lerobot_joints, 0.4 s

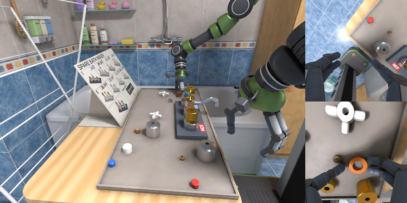R joints 16 25 33 35 -78 53, 518 -286 12, 0 -3 -100, 14 -99 3, 47, tips 0 -32 129, 12 31 131, -12 31 130. L joints 27 -14 105 40 -83 99, 380 293 143, 0 0 -100, 61 -79 0, 74, tips 0 46 145, 12 -45 146, -12 -45 147. Torso joints 832. Base. Camera 567 650 406, 11 -90 -43, -99 -11 -3
{"right_j1.pos": 15.9, "right_j2.pos": 25.0, "right_j3.pos": 33.2, "right_j4.pos": 35.1, "right_j5.pos": -78.3, "right_j6.pos": 52.8, "right_grip.pos": 37, "right_thumb_x.pos": 0.0, "right_thumb_y.pos": -32.3, "right_thumb_z.pos": 129.1, "right_index_x.pos": 11.5, "right_index_y.pos": 31.2, "right_index_z.pos": 130.9, "right_middle_x.pos": -11.5, "right_middle_y.pos": 31.5, "right_middle_z.pos": 130.4, "left_j1.pos": 26.9, "left_j2.pos": -14.4, "left_j3.pos": 104.9, "left_j4.pos": 39.7, "left_j5.pos": -83.4, "left_j6.pos": 98.6, "left_grip.pos": 58, "left_thumb_x.pos": 0.0, "left_thumb_y.pos": 46.0, "left_thumb_z.pos": 145.3, "left_index_x.pos": 11.5, "left_index_y.pos": -45.0, "left_index_z.pos": 146.2, "left_middle_x.pos": -11.5, "left_middle_y.pos": -44.8, "left_middle_z.pos": 146.6, "t1.pos": 832.3, "forward.pos": 0.0, "left.pos": 0.0, "turn_left.pos": 0.0}

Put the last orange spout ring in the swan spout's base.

{"right_j1.pos": 16.0, "right_j2.pos": 26.6, "right_j3.pos": 29.5, "right_j4.pos": 35.4, "right_j5.pos": -76.8, "right_j6.pos": 51.5, "right_grip.pos": 37, "right_thumb_x.pos": 0.0, "right_thumb_y.pos": -32.9, "right_thumb_z.pos": 129.6, "right_index_x.pos": 11.5, "right_index_y.pos": 31.3, "right_index_z.pos": 130.8, "right_middle_x.pos": -11.5, "right_middle_y.pos": 31.9, "right_middle_z.pos": 130.6, "left_j1.pos": 26.8, "left_j2.pos": -14.3, "left_j3.pos": 104.9, "left_j4.pos": 39.6, "left_j5.pos": -83.3, "left_j6.pos": 98.8, "left_grip.pos": 59, "left_thumb_x.pos": 0.0, "left_thumb_y.pos": 46.1, "left_thumb_z.pos": 144.8, "left_index_x.pos": 11.5, "left_index_y.pos": -45.4, "left_index_z.pos": 146.1, "left_middle_x.pos": -11.5, "left_middle_y.pos": -45.5, "left_middle_z.pos": 146.4, "t1.pos": 832.1, "forward.pos": 0.1, "left.pos": -0.2, "turn_left.pos": 0.0}
